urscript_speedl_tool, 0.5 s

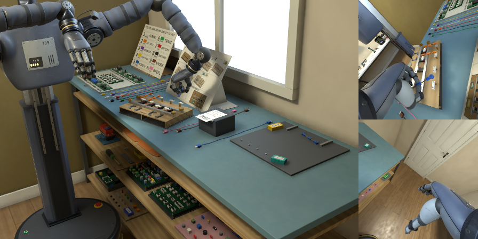R -339 376 1326, 0 100 0, 53 0 -85, 96, tips 15 -12 123, 21 106 124, 4 106 125, -13 107 122, -28 104 102. L -26 630 1762, -4 100 4, 99 4 -15, 0, tips 17 -36 106, 19 -55 108, 7 -45 64, -10 -42 58, -22 -41 52. Base. Camera 1544, -2 40 92, 100 5 0

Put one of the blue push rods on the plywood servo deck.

speedl(in_tool([0.000, 0.000, 0.000, 0.00, 0.00, 0.00]), a=5) # right
rq_move(0) # right
set_thumb([0.000, 0.000, 0.000]) # right
set_index([0.000, 0.000, 0.000]) # right
set_middle([0.000, 0.000, 0.000]) # right
set_ring([0.000, 0.000, 0.000]) # right
set_little([0.000, 0.000, 0.000]) # right
speedl(in_tool([-0.034, -0.031, 0.053, 0.00, -0.01, 0.98]), a=5) # left
rq_move(255) # left
set_thumb([0.000, 0.000, 0.000]) # left
set_index([0.000, 0.000, 0.000]) # left
set_middle([0.000, 0.000, 0.000]) # left
set_ring([0.000, 0.000, 0.000]) # left
set_little([0.000, 0.000, 0.000]) # left
set_base([0.000, 0.000, 0.000])
